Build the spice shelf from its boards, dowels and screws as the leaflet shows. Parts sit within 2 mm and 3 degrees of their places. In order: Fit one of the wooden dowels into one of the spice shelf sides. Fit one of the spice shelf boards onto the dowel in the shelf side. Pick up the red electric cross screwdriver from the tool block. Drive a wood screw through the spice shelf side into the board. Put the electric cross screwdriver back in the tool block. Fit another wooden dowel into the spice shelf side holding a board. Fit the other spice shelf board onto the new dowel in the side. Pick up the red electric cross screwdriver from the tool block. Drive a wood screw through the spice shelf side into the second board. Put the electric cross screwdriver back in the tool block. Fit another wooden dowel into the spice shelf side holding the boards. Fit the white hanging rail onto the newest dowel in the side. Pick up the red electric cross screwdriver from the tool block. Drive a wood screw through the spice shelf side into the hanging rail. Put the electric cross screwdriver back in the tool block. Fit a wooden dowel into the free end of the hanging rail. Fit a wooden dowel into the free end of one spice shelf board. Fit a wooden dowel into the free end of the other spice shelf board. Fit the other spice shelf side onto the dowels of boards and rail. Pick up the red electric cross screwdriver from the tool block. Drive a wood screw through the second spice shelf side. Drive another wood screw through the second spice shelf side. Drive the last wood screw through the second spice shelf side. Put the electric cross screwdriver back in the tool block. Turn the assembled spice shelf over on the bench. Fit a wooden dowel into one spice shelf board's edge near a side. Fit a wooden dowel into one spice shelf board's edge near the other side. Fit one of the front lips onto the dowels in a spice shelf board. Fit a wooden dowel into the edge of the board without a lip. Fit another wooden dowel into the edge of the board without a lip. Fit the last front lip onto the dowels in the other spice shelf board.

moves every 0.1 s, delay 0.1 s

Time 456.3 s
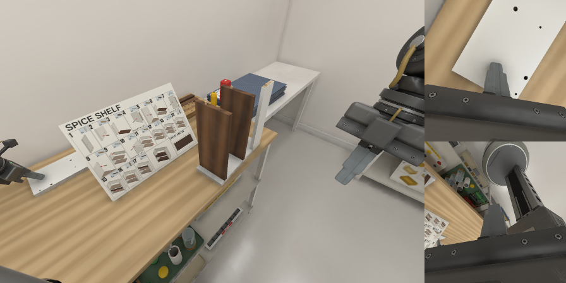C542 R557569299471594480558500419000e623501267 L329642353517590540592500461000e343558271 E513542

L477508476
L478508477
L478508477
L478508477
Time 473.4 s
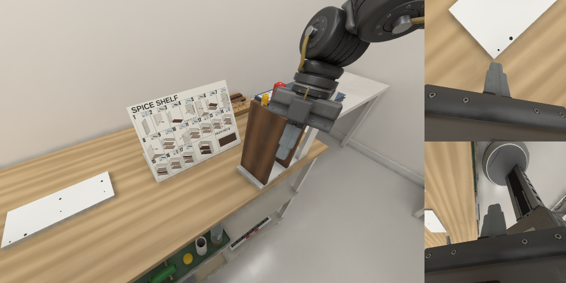C542 R533569313479594472579500439000e609501300 L344635289515590542593501464000e341549207 E496542

R499500500 B495500578
B495500581
L500499499 B495500582
B495500582
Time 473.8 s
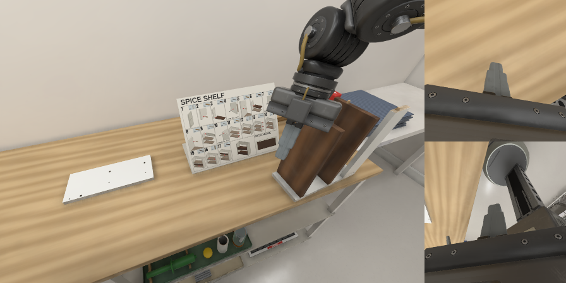C542 R533569313479594472579500439000e607501303 L344635289515590542593501464000e341549203 E496542

B495500580
B495500580
B495500577
B495500574
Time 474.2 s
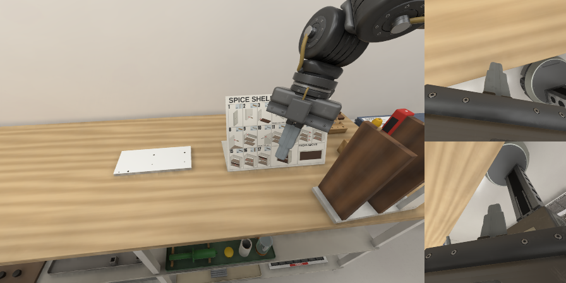C542 R533569313479594472579500439000e609501300 L344635289515590542593501464000e341549208 E496542

B496500568
L501500500 B496500564
R502500500 B497500557
B497500550
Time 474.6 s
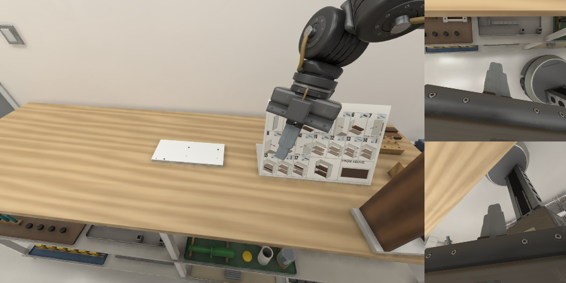C542 R533569313479594472580500439000e609501301 L344635289515589542593501464000e341549206 E496542

B497500543
L501500501 B498500535
B498500527
B499500517
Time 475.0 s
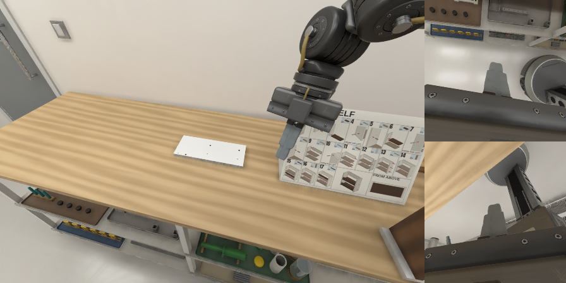C542 R533569313479594472579500439000e608501302 L345635289515589542593501464000e341549204 E496542

R502500500 L501499502 B499500509
hold
hold
hold
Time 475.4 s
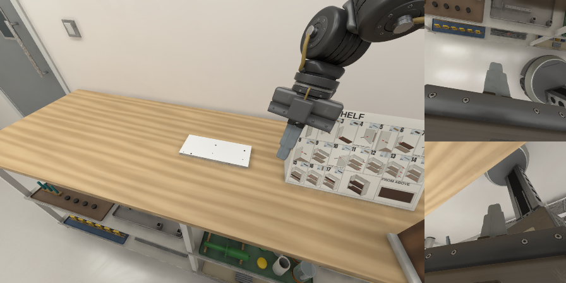C542 R534569313479594472579500439000e607501303 L345635289515589542593501464000e341549203 E496542

hold
R500501501 L501500501
R501508504504499500500 L507499506501497500500
R502518509508498499500 L516498514503494501500
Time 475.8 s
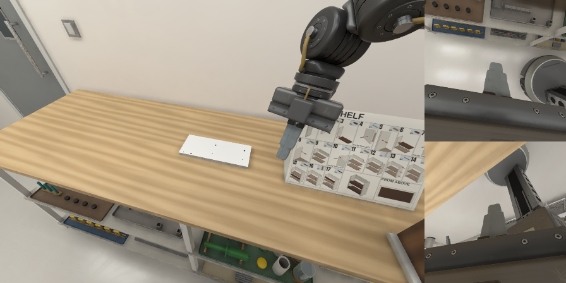C542 R534570314479594474580501440000e607501303 L346635290515589543594501465000e341549203 E496542

R503531519515496498500 L530496525505490501500
R504542531520495497500 L540494535506486502500
R506547542524494496500 L546493541507484502500
R507548549527493495500e488514517 L549493544508484502500
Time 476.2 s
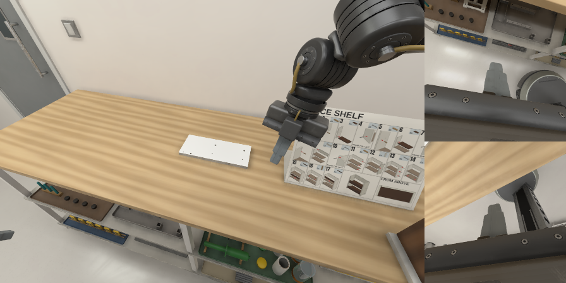C542 R535583323483598493583511445000e606504306 L357633301506587550598505480000e340551208 E496542

R508544552527493494500e486514518 L550493544508485502500
R508541552526494493500e484518520 L550492544508486502500
R507538553526494492500e482522522 L549493543507487502500
R507537553526494491500 L549494543507489502500
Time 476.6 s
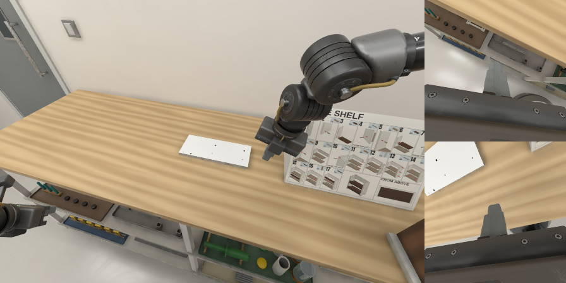C542 R538601343490596526589520459000e601510313 L377630318492581559600509501000e338558232 E496542

R508536553525494491500 L550493545508491502500e532504608
R509537551525495490500 L551493545507493502500e547485611
R509539551526495489500 L550492545507495502500e558468603
R508541550526496488500e478552523 L549494544506497502500e565460587
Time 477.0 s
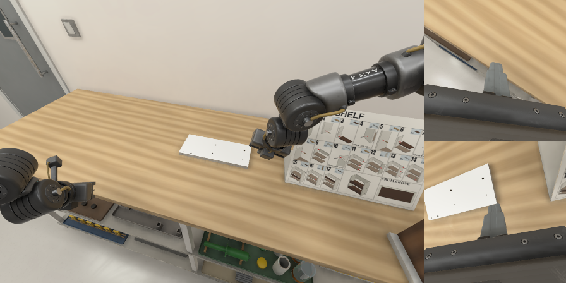C542 R540616364499582557594519474000e593522322 L399627336484574566599510513000e349560274 E496542

R507543544525496487500e483563520 L548496544506500501500e566460570
R506542535523497488500e489568514 L549495546506502500500e559472552
R505533523518498490500e493556507 L550496546506504499500e545492534
R503522513512499493500e497538503 L550496545505507498500e528511521
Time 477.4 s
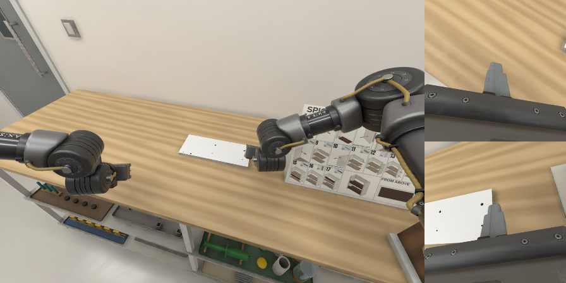C542 R543634381508558581598509483000e585550330 L421625357485567573599509512000e378546306 E496542

R500511506507499497500e500520501 L550498545505509497500
L549499545505511496500
R500500500501500500500 L549501547505513496500
L549502549505515495500e510515506
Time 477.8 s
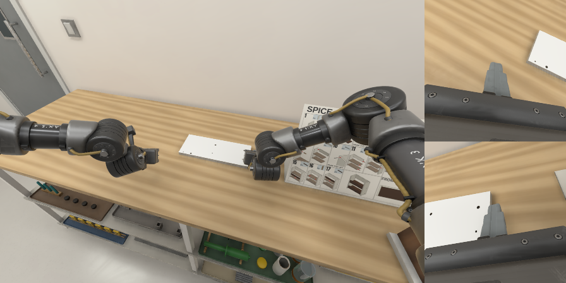C542 R543636383509553584599507485000e585555331 L441625376498562578600505499000e386552311 E496542

R501500500 L546505550505517494500e511514506
L542508551505518493500e513517507
R500500500 L530516549504518493500e514522506
L518521545504518493500
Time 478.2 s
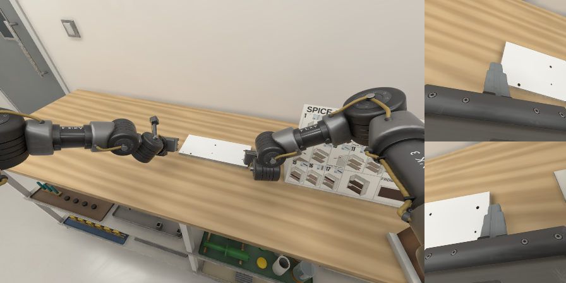C542 R543637383509553584599507485000e586556331 L458630397521557579597497477000e393559315 E496542

R499500500 L505520533504514494500
R499500500 L498515520504510495500
R500500499 L496509509
L497503503501503499500
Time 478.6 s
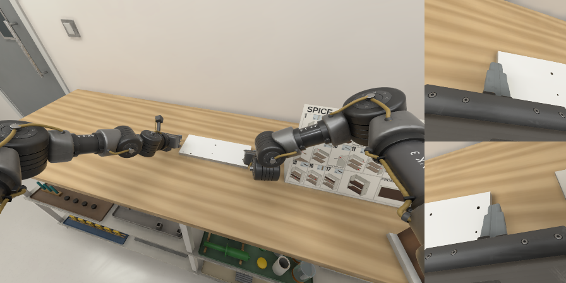C542 R543637383509553584599507485000e586556331 L460636407536552577592493462000e395567315 E496542

L499500500
L499500500500500500500
hold
hold
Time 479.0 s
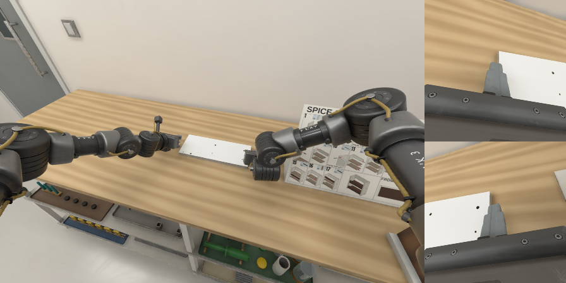C542 R543637383509553584599507485000e586556331 L460636407536552577592492462000e395567315 E496542

R500499500
hold
R499499501 L499500499
hold
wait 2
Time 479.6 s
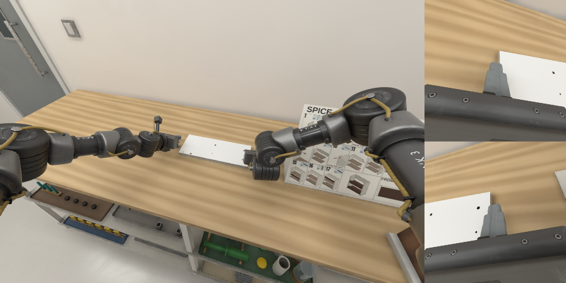C542 R543637384509553584599507485000e585556331 L459636407536552577592492462000e395567315 E496542

hold
R500503499 L500503500
R499507499 L500507500
R499512499 L499512499
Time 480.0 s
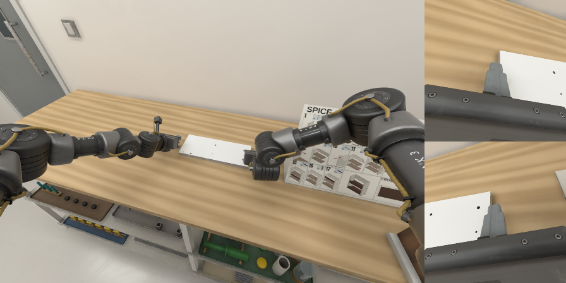C542 R543637383509553584599507485000e585556331 L459637407536552577592492462000e395568315 E496542

R498514499 L499515499
R497514499 L501515499
R496511500 L504512499
R494507501 L506507498
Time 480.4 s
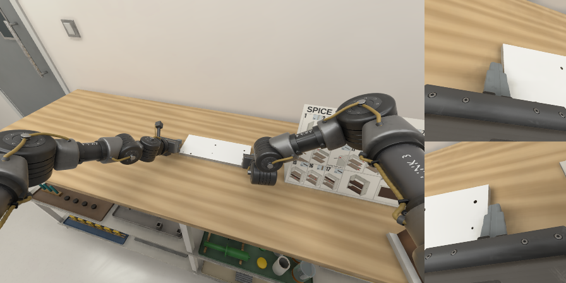C542 R542643383509553584599507484000e583560331 L460643406536552577592492462000e396572315 E496542

R491502502 L509502497
R491500502 L509499497
R493500502 L507499498
hold
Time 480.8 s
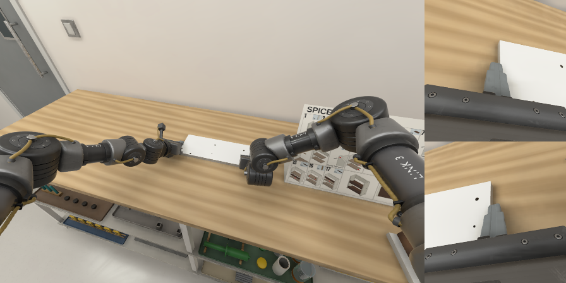C542 R540644384510553584599506484000e581562332 L461644406535553578593493463000e398573315 E496542

R494500501
hold
hold
R494498500 L506497498
R495495499e497494500 L507494497499502499500
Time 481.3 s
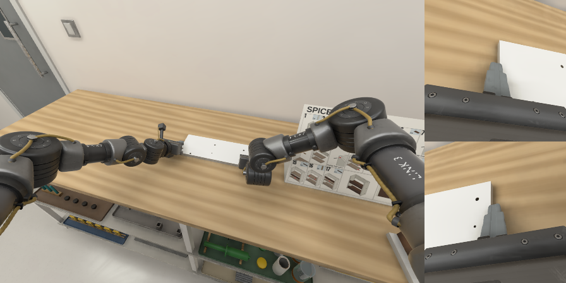C542 R540644384511553584598506484000e581562332 L461644406534553578593494463000e398573315 E496542

R497489494497499502500 L509488491496502499500
R499482486493499503500 L511483484492502500500
R501479477488499505500 L514480475487501502500
R503478471484499507500 L516479468483501503500
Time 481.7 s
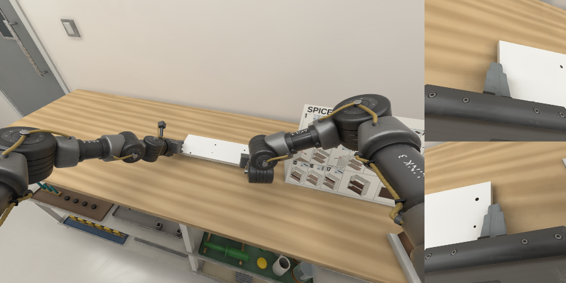C542 R541640380510559580598506483000e585557331 L462640402534559574593492464000e396565315 E496542

R505481465480498508500e530469492 L517480461479502504500e509460507
R505482462478498508500 L518483457476502505500
R505484461477498508500 L517485456476501505500
R505486462477499508500 L517486457476501505500
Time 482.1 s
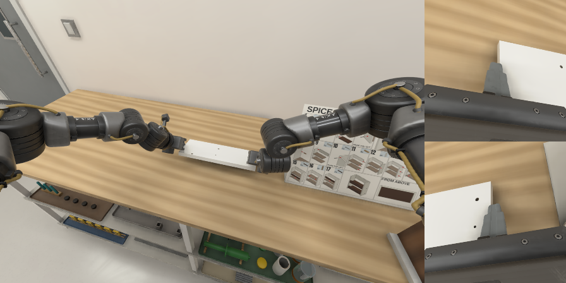C542 R545633366504580560598509481000e596545327 L466633388528580554594490467000e401550318 E496542

R505487463478499508500 L516488458477501504500
R505488463478499508500 L517488459477500504500
R505489461477499509500 L516490457476500504500
R505490460477499509500e528492483 L517490456475500505500
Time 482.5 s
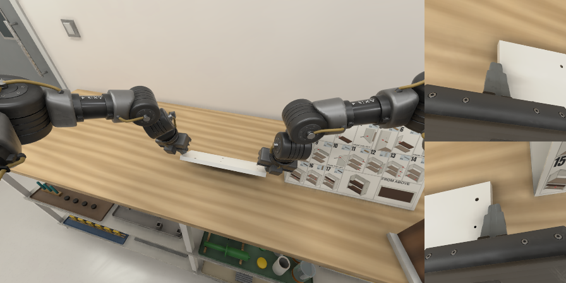C542 R549629351497595532597511478000e608541321 L470629372520594527595488472000e410542320 E496542

R505490460477499509500e524494484 L517492455475501505500
R505492461477499508500e521498486 L517493457476501504500
R505494461477499508500e519503487 L516495457476500504500
R505496460476499509500e519506487 L517497456475499504500e535495502
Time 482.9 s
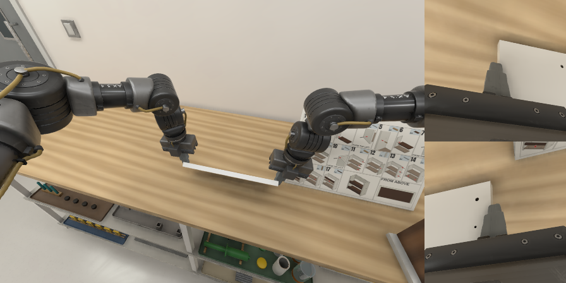C542 R553627337489599504596511475000e615539316 L474627357512599499596488475000e419539321 E496542

R505498461477500509500 L517499456475499504500e537494501
R505500463478500508500 L517500457477500504500e536496500
R505501464479500508500 L516501459478500503500e533503500
R503502467481500507500 L514502463479500503500e531508500
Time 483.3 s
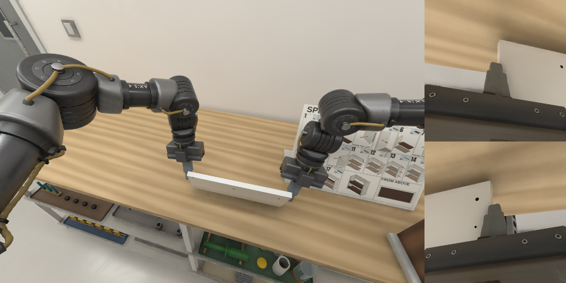C542 R557627321481594472595511472000e621542312 L478627340504594467597489480000e433537322 E496542

R500501477486500506500 L511502472484499501500e524508499
R498500486491500505500 L509501482490499500500e514504499
R496499494496501504500 L507500490495499499500
R495498498
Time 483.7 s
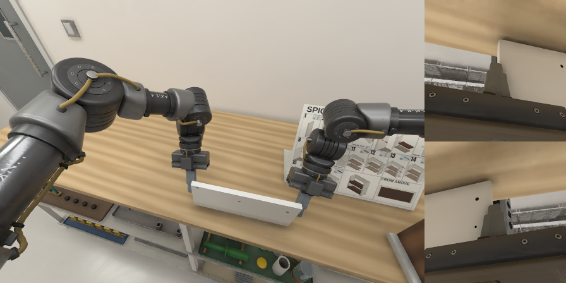C542 R560628310476585453595510470000e624546310 L481628329500585447598489483000e443539322 E496542

R495498501500501502500
hold
hold
R495501502498501502500 L506502498497500498500
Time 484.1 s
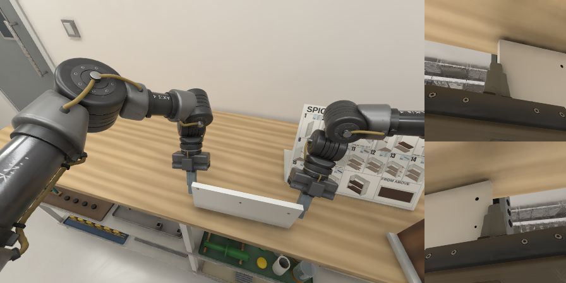C542 R560628309476584452595510470000e624546310 L481628329500584446598490483000e443539322 E496542

R495504502497501502500 L506506498495500499500
R496505502497501503500 L507507499
R496504502 L507505499498499498500
hold
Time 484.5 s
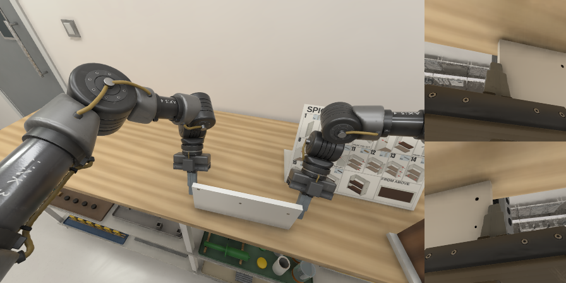C542 R560630310476582448595509469000e623548311 L481630329499582443598490483000e448541321 E496542

L505500497499499498500
hold
R494499502
hold
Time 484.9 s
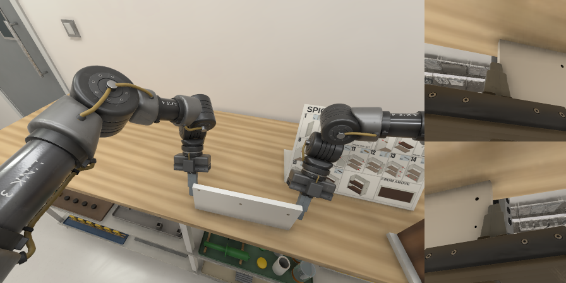C542 R560630310475582448595509469000e623548311 L481631329499582443598490484000e448542321 E496542

R495499502 L505499499
L504499499
R497499501 L502499499
R500499500 L500499499
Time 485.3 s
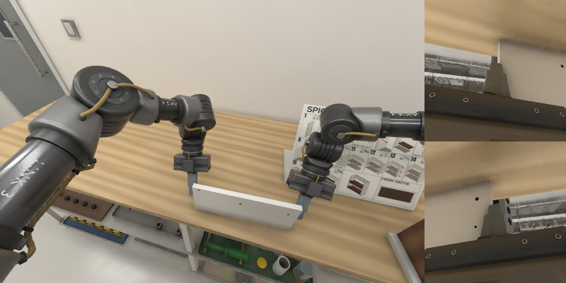C542 R560630310475582448595509469000e623548311 L481631329499582443598489484000e448542321 E496542

R503499500 L498499500
R506499499 L495499501
R510498497500500500500 L490499503
R513499496 L485499504
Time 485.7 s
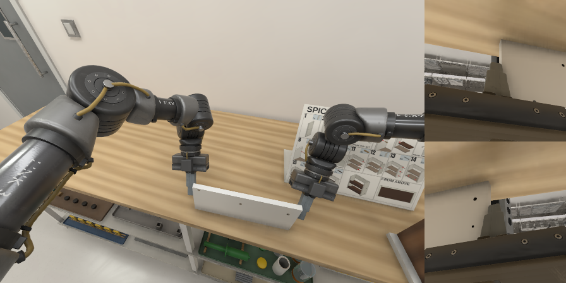C542 R562630309474582449594511469000e625548310 L480630329501582442598488484000e446542322 E496542

R514499496 L485499503
R512500497 L487500502
R508500498 L492500501
hold
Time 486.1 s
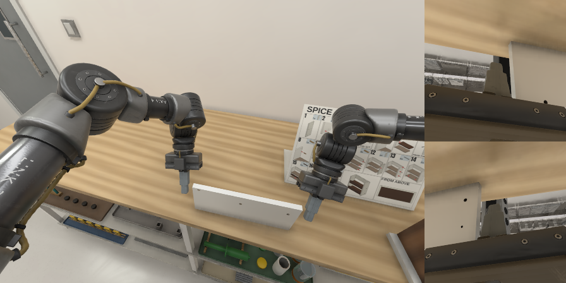C542 R567630308474582449595511469000e629548306 L474630330501582442598488484000e442541322 E496542

hold
hold
R500499500
R500495499e500494500 L500496500e501496500
R500489499e500487500 L500489500e500489500
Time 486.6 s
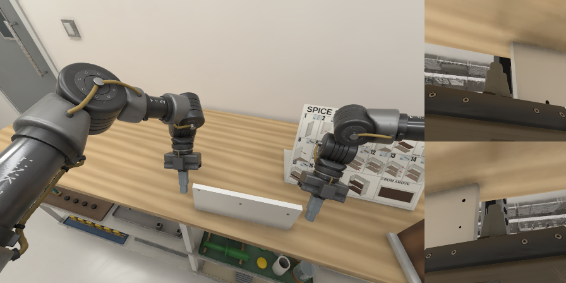C542 R568630308474582448595510469000e629548306 L474630330501582442598488484000e442541322 E496542

R499481500e500481500 L500481500e500482500
R499475500e501478499 L499475499e499477500
R500472500e501476499 L500472500e499474500
R500474500e501475499 L500473500e500474500
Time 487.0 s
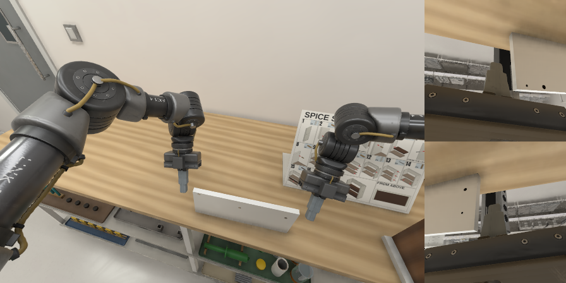C542 R568628308474582449595510469000e629548306 L474629330501582442598488484000e442542322 E496542

R500477500e500477500 L500477500e500477500
R500479500e500479500 L500480500e500480500
R500481500e500481500 L500482500e500482500
R500484499e500483500 L500483500e500483500
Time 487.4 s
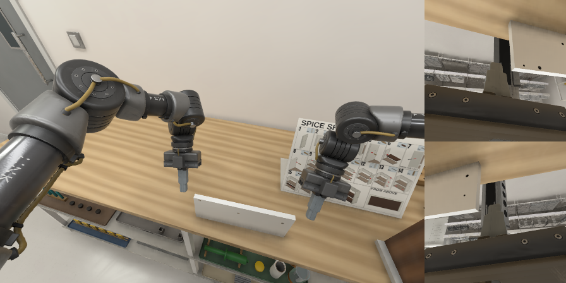C542 R568628308474582449595510469000e629546306 L474628331501582442598488484000e442540322 E496542

R499484499e500484500 L500483500e500484501
R499481500e500482500 L500481500e500481501
R500480500e500480500 L500481500e500480501
R500485500e499481501 L499485500e501483501
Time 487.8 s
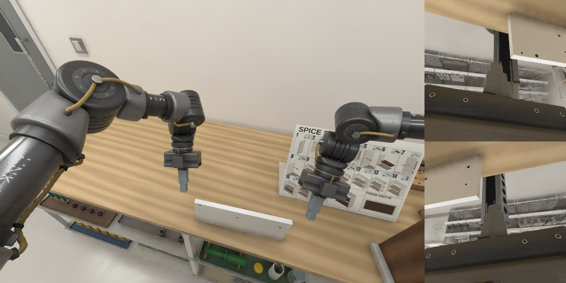C542 R568628308474582449595511469000e629547306 L474629331501582442598488484000e442540322 E496542

R500493500
R500498500
hold
hold
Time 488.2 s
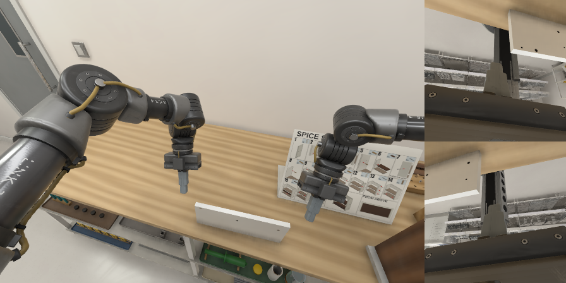C542 R568630308474582448595510469000e629548306 L474631331501582442598488484000e442542322 E496542

L500499499
hold
B498500496
B491500483
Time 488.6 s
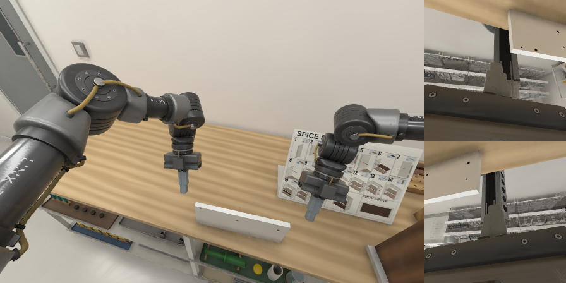C542 R568630308474582448595510469000e629547306 L474630331501582442598488484000e442541322 E496542

B483501466
L503498497 B478501456
R504499495 B479501458
L502498497 B485500470
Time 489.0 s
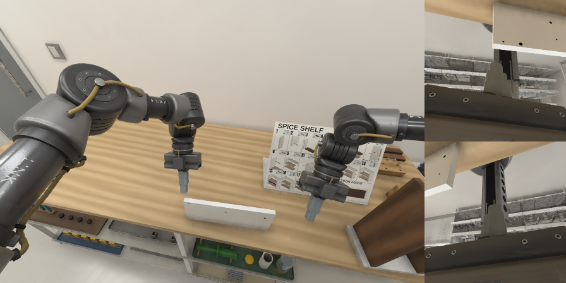C542 R567630308474582449595511469000e628548307 L474630331501582442598488484000e442542323 E496542

hold
R494500506 L494503505
L494503506
hold
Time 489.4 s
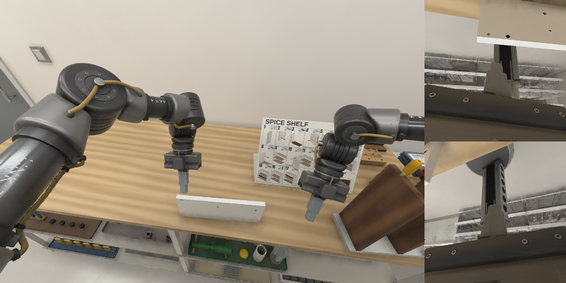C542 R568630308474582448595510469000e630547305 L474631330501581442598488484000e443541321 E496542

hold
hold
hold
hold
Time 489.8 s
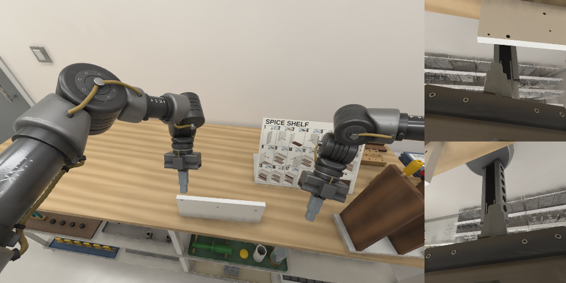C542 R567630308474582449595511469000e628548307 L474630331501582442598488484000e441541323 E496542

hold
R499500500
hold
R500499499501499501500 L500497497
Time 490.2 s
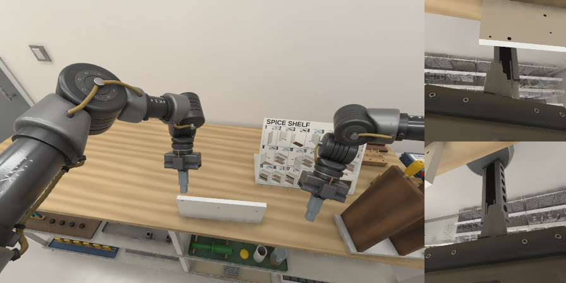C542 R568630308474582448595510469000e629547306 L474630330501582442598488484000e442541322 E496542

R495498502503496502500 L494492495
R487497505506491503500 L486484490
R476495509511482506500 L473472481e457469495
R467495511515476508500 L463466471e444464491
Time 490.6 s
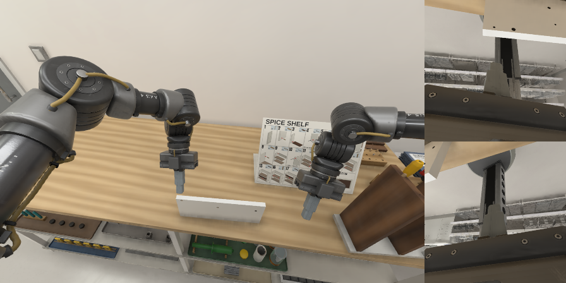C542 R564629309476584451596515478000e627547307 L470626327501582442598488484000e437539322 E496542

R463496512517472509500 L456470464
R462498512517471508540 L457480464
R463501513516471507540 L466490472
R463503515515471506540 L478496482
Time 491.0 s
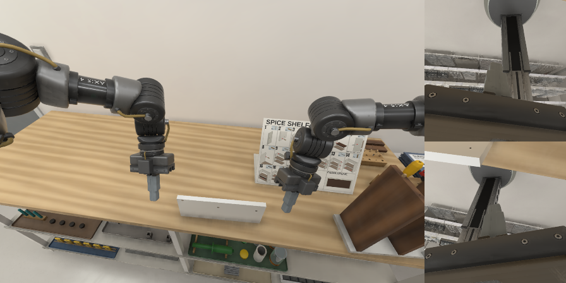C542 R550628315483591463594527521000e618544316 L455616315501582443598488484000e414528318 E496542

R463504515515469506539 L491500492
R462505515515468505500e456492521 L498500498
R462506514515467503500e452492520
R463507514514469502500e452494517
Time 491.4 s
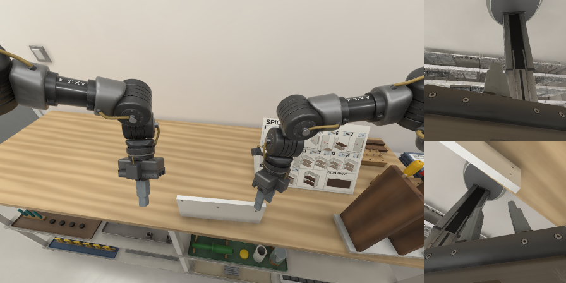C542 R534630320489597477572524565045e601541324 L450615311501582442598488484000e406527315 E496542

R463508513513469501500e451496514
R465510513512469500500
R467513513512468498500
R471515512510471498500
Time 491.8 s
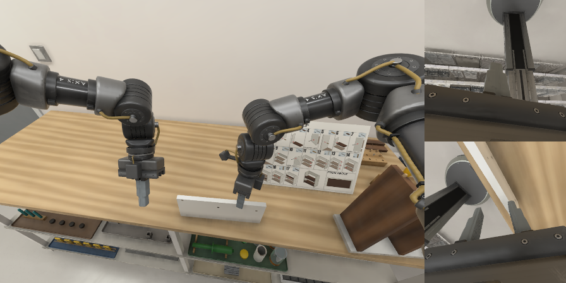C542 R518634327497600493531508595045e576539331 L450615311501582442598488484000e406527315 E496542

R479513508508478498500
R488509504505487499500
hold
R500501500501499500500
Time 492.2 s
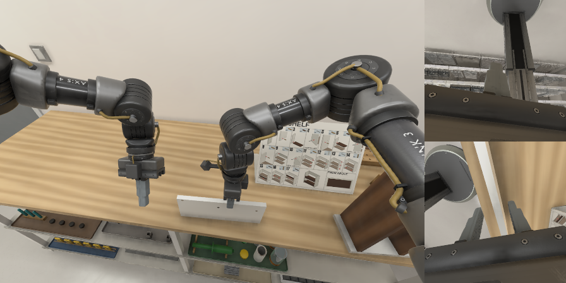C542 R512638329500600500510500600045e567541333 L451615311501582442598488484000e406527315 E496542

R501500500
R500500500500500500500
hold
hold
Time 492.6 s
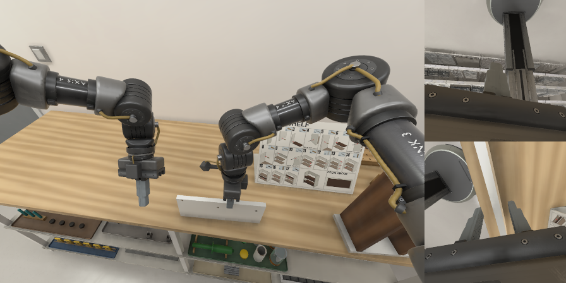C542 R512638329500600500509500600045e566541333 L450615311501582442598488484000e406527315 E496542

R500503500
R501508500
R501517500
R500525500
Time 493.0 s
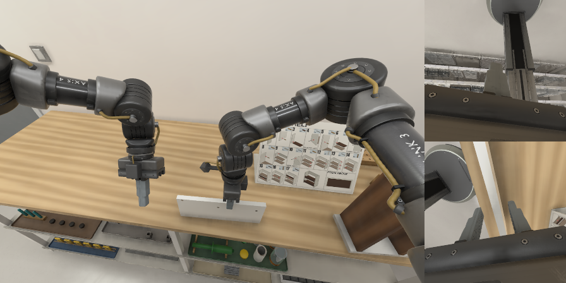C542 R512642329500600500510500600045e566544333 L450615311501582442598488484000e406527316 E496542

R499531500
R500532500
R500531500
R500529500
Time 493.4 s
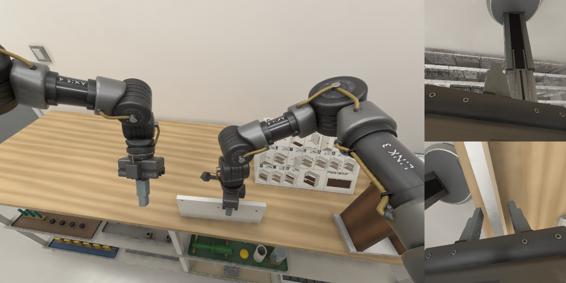C542 R512653329500600500509500600045e564551334 L451615311501582442598488484000e406527315 E496542

R501522500e496514500
R500515500
R500507500
hold
